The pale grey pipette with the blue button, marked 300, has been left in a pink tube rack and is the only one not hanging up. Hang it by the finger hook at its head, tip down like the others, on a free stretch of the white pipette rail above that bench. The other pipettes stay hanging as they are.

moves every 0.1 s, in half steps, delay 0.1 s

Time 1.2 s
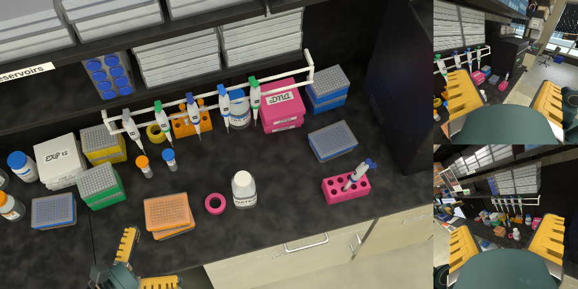C563 R584709308429507570570508571087e620740196 L455726310573507568568500427087e474706214

hold
L510508508
L526520520499502502500
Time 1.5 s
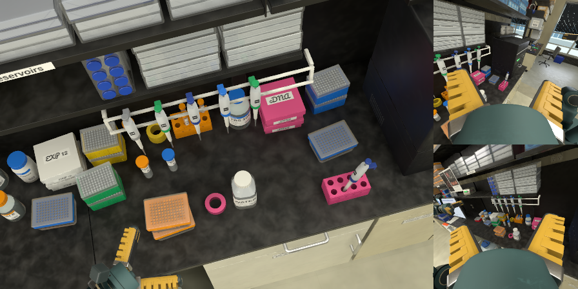C563 R584709308429507570570508571087e620740196 L455726310573507568569500427087e474706214

L546536533497504505500
L562550546496504507500
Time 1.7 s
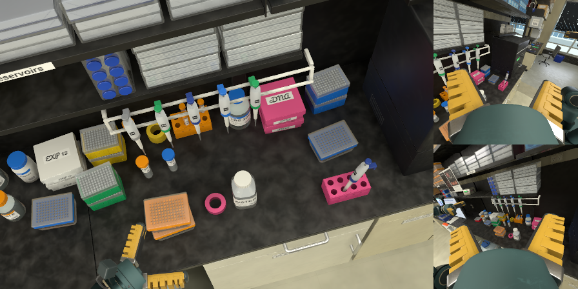C563 R584709307429507570570508571087e620740196 L459729313573508567568501426087e474706215

L567556550496504507500
L572558553496504507500
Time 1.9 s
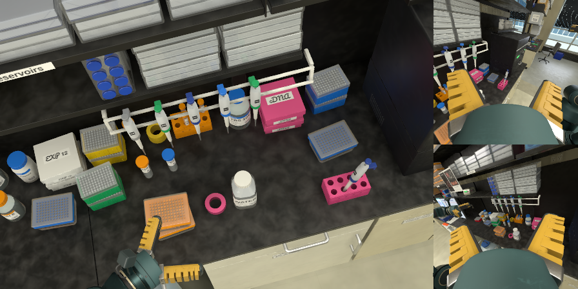C563 R584709307429507570570508571087e620740196 L466735318574511566566501425087e473706216

L570558552496504509500
L572558551496504509500
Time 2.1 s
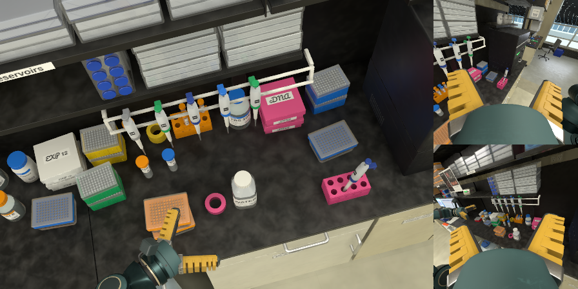C563 R584709307429507570570508571087e620740196 L474741324575514565565502424087e471706219

L572558551496504507500
L570560552496504507500
